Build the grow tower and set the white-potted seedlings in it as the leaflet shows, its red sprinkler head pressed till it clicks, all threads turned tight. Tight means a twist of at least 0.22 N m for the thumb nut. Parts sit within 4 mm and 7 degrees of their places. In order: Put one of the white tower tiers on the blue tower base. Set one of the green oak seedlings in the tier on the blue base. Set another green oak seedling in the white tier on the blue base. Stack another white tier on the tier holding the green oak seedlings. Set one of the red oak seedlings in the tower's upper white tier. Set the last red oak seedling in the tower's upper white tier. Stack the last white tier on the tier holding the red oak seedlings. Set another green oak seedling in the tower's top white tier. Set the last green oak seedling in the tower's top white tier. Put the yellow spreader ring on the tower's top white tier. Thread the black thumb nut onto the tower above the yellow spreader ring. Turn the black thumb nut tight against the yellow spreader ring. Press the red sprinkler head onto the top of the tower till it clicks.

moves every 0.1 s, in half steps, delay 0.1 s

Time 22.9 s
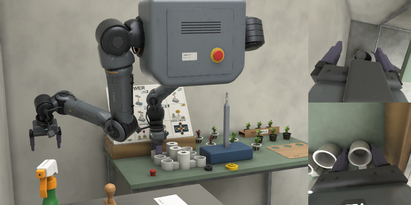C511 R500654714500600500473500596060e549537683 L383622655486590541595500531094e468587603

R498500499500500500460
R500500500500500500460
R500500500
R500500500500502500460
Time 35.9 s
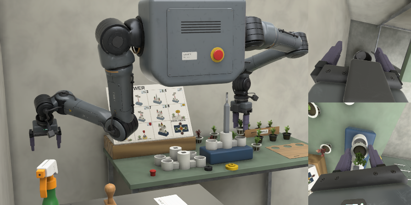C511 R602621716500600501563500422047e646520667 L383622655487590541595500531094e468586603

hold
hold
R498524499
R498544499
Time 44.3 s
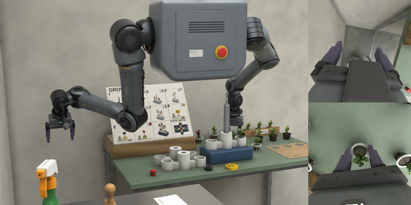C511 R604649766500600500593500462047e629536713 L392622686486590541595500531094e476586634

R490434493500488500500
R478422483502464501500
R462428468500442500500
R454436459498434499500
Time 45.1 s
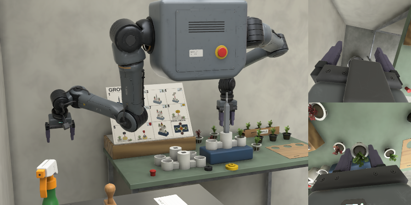C511 R591625755500600501596500527047e639521711 L392622686486590541595500531094e476586634

R444466444498430499500
R440472434500432500500
R439480425500432500500
R436494414498432499500e478494517
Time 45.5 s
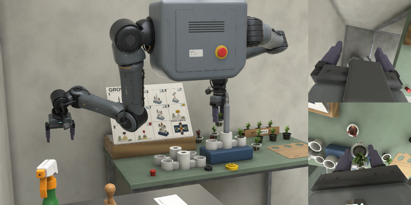C511 R579617742500600501569499572047e638518712 L392622686486590541595500531094e476586634

R436504406498432499500
R447510405500430500500
R465514408499430502500
R485516416498434501500
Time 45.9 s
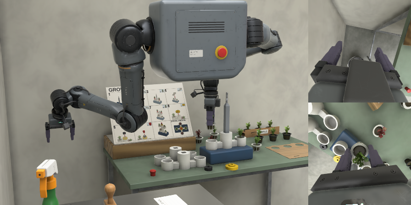C511 R566617722500600501522499597047e632519716 L391621686486590541595500531094e476586634

R499516427498438499500
R504514445500448500500
R508510461500462500500
R506506479500480500500
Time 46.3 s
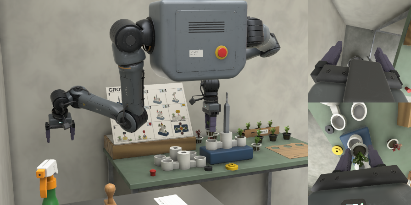C511 R564621705500600500472500596047e631522716 L392622685486590541595500531094e476586634

hold
hold
hold
R499522502
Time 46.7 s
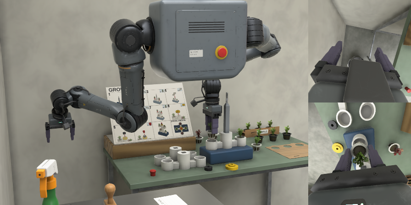C511 R565621704500600500467500594047e631522716 L392622686486590541595500531094e476586634

R499544502
R500544500
R500530500
R500520500
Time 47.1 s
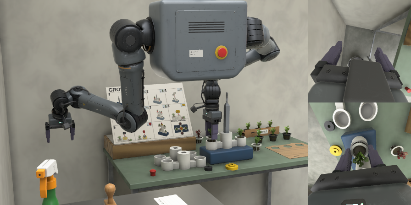C511 R565629704500600500467500594047e630526715 L392622686486590541595500531094e476586634

R499512502500500500519
R500506500
hold
R500502500
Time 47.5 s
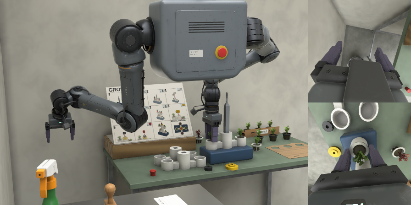C511 R565631704500600500467500594058e629528715 L392622686486590541595500531094e476586634

R500502500
hold
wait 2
R500466500e503476505
R494432498
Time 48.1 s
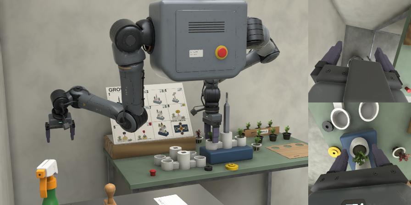C511 R565631704500600500467500594066e629528715 L392622686486590541595500531094e476586634

R471428493
R440444484498502499494e438476534
R408470479e395478546
R391498480e366486544
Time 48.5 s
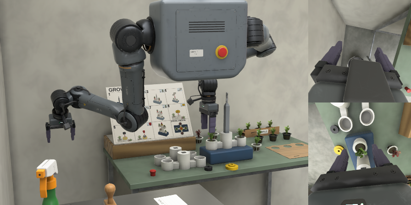C511 R558618702500600500468500595066e624521719 L392622686486590541595500531094e477586634

R386522483e364506528
R390534484
R389542486
R391546488502502501500
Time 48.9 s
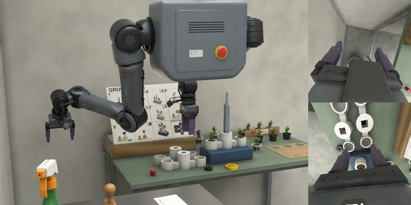C511 R534621698501600500468501595060e595522726 L392622686486590541595500531094e476586634

R395544488
R403542490
R423534494499500502500
R445526494
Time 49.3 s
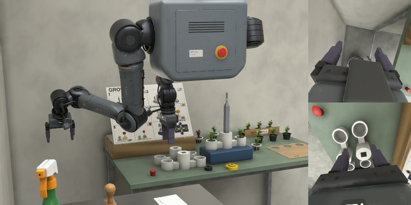C511 R511631696501600500469500595060e572530721 L391622686486590541595500531094e476586634

R471514498
hold
hold
hold
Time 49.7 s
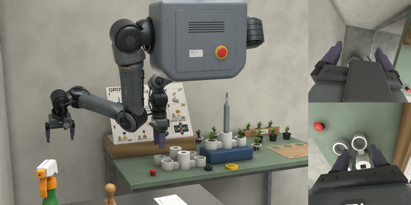C511 R503634695500600500469500595060e565533719 L392622686486590541595500531094e476586634

R500534500
R500568500
R501576498
R500566500
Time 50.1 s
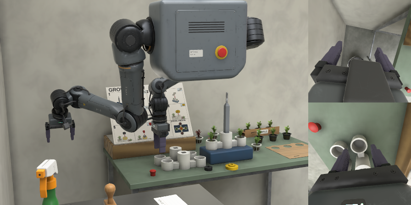C511 R504642695500600500469500595060e564537717 L392622686486590541595500531094e476586634

R500552500
R500536500
R500518500
hold
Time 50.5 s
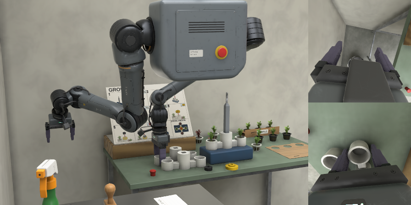C511 R504653695500600500469500595060e563543713 L392622686486590541595500531094e476586634

hold
R500500500500500500460
R500500500500500500460
R500500500500500500460
hold
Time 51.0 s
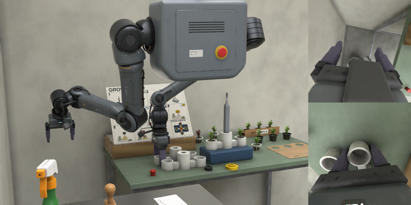C511 R504654695500600500469500595055e563544713 L392622686486590541595500531094e476586634

R500500500500500500490
R500500500500500500490
R500500500500500500490
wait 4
R500462500
R501424502500502500500
R507398511500506500500
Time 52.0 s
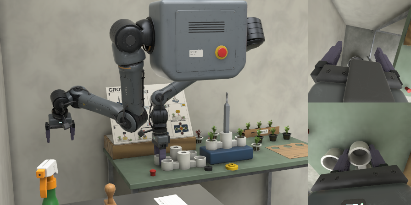C511 R504649695499600500469500595053e564540716 L392622685486590541595500531094e476586634

R514388515501512498500
R523386521501518498500e528424533
R529390528499524498500e532410533
R539396537498530499500e538402528
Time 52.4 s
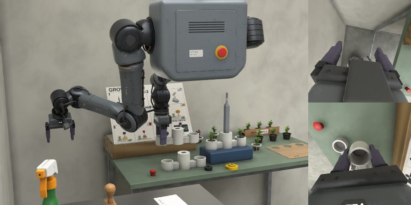C511 R506628698499600500478499597053e569529721 L392622685486590541595500531094e476586634

R544400542500536500500e551402524
R551404546501540498500e556402517 Le497504495
R557410546499544498500e562412508
R563412546499546498500e575410501
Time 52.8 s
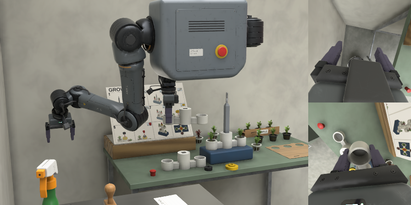C511 R516605707499600501504499600053e580507727 L392622686487590541595500531094e477585634

R570416544498548499500e578410492
R578420540500548500500e586420484
R583424537501548498500e594434478
R589430531499550498500e597438468
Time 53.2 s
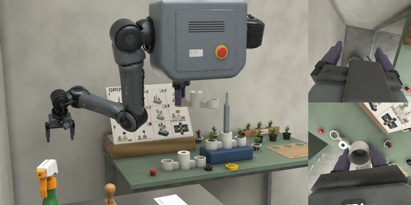C511 R531587716499600500539500592053e598489725 L392621686486590541595500531094e476586634

R593434526498552499500e597454462
R599444523500552500500e602476457
R606454523501552498500e601474449
R605468525499552498500e593484446
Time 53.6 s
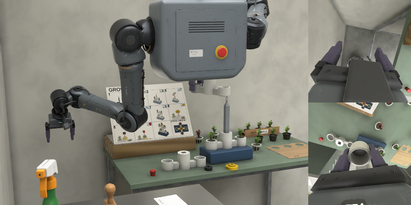C511 R552572722499600500572500570053e621479717 L392622686486590541595500531094e476586634

R600484528498550499500e586506450
R582500525500542500500
R561508518501530498500
R533506510499516498500
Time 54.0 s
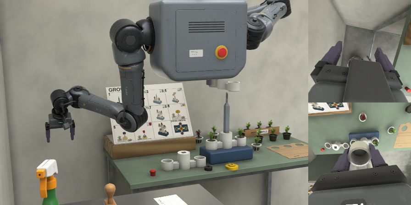C511 R573568727499600500592501539053e641479706 L392622686486590541595500531094e476586634

hold
hold
hold
R500536500
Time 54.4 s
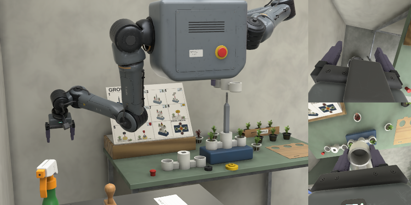C511 R577569729500600500595500532053e643481705 L392622686486590541595500531094e476586634

R500570500500498500500
R498574499
R498558499
R500544500e488512511
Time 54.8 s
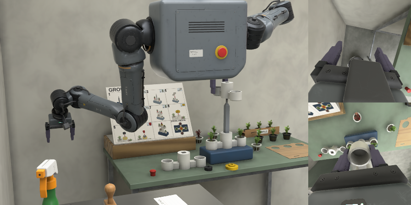C511 R577581729500600500594500533053e642486707 L392622685486590541595500531094e476586634

R500534500
R500532500
R500538500
R500560500e494544513
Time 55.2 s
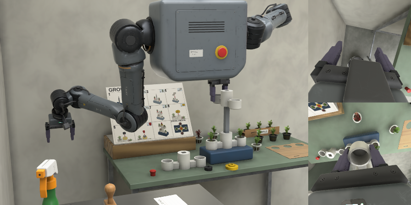C511 R577590729500600500594500533053e640489710 L392622686486590541595500531094e476586634

R500582500e498570514
R500594500e489568516
R500594500e485560514
R500576500e492552506
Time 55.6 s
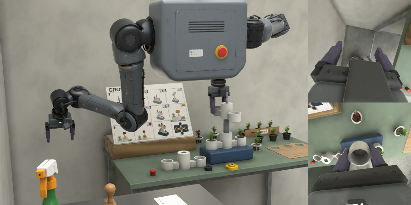C511 R577606729500600500594500533053e639501713 L392622685486590541595500531094e476586634

R500554500e495540503
R500534500e495522503
R500522500500500500513e495512503
R500512500e495504503
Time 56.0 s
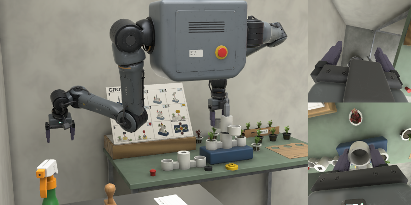C511 R577620729500600500594500533053e637510714 L392622685486590541595500531094e476586634

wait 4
R500500500
hold
hold
R500466500
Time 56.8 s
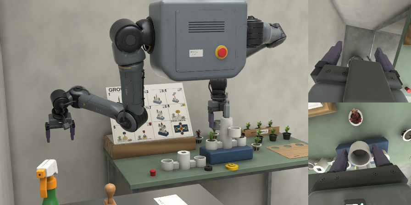C511 R577621729500600500594500533066e636510714 L392622686486590541595500531094e476586634

R499434504
R496432520496500499500
R490452535488502497500
R482492553481502492500
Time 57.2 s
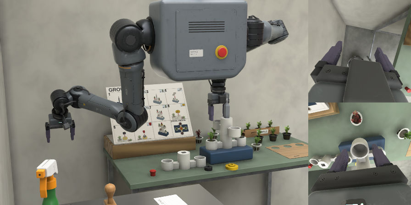C511 R577611730500600499594500533066e638506713 L392622686486590541595500531094e476586634

R479532565478502491500
R477568556481502494500
R482586539487502496500e417546532
R491582524493502496500e436544518
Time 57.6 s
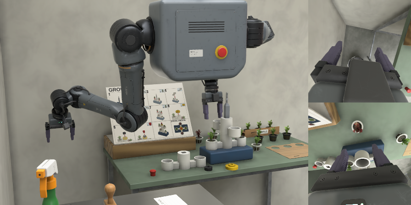C511 R572616743505599484595500532066e622509721 L391621686486590541595500531094e476586634

R493562517e460538509
R498534508500500500500e480520504
hold
hold
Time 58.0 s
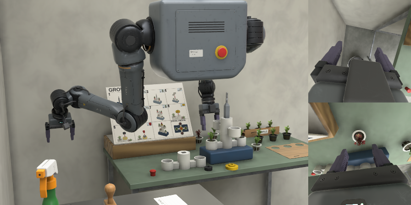C511 R570630746506598480595500531066e612516724 L392622686486590541595500531094e476586634

hold
R500534500
R502568501
R501578496
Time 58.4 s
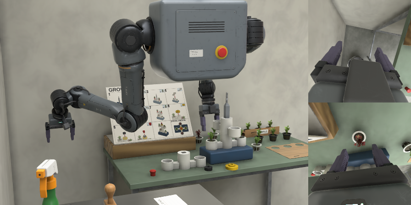C511 R571632747506598481595500531066e611518724 L392622686486590541595500531094e476586634

R500566500
R500552500
R500536500
R500518500
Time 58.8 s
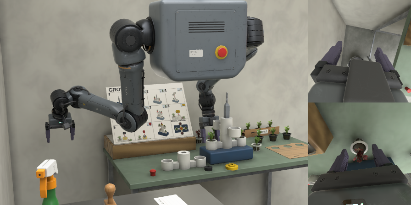C511 R571647747506598480595500531066e606528723 L392622686486590541595500531094e476586634

hold
hold
R500500500500500500486
hold
hold
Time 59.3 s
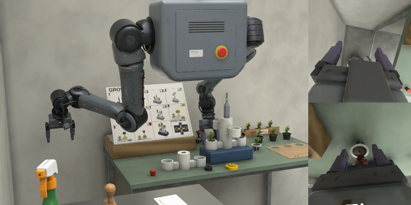C511 R571649747506598480595500531066e605529723 L392622686486590541595500531094e476586634

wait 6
R500500500500500500497
hold
hold
hold
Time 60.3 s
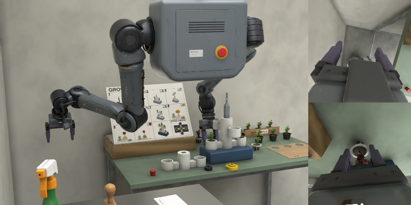C511 R571649746506598480595500531052e605529723 L392622686486590541595500531094e476586634

hold
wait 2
R500500500500500500497
hold
hold
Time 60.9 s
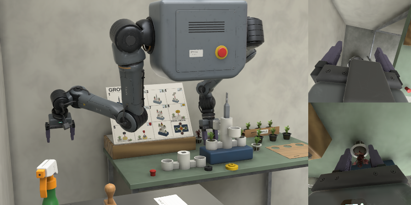C511 R571649746506598480595500531047e605529723 L392622686486590541595500531094e476586634

hold
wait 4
R500466500
R499430502
R500404506
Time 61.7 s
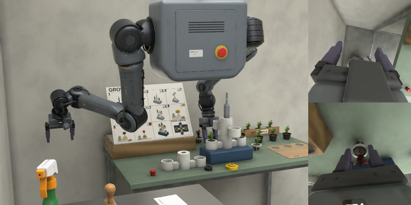C511 R570644746506598480595500531047e606527723 L391622685486590541595500531094e476586634

R500394506
R500388506
R502390501
R506392487e538436492
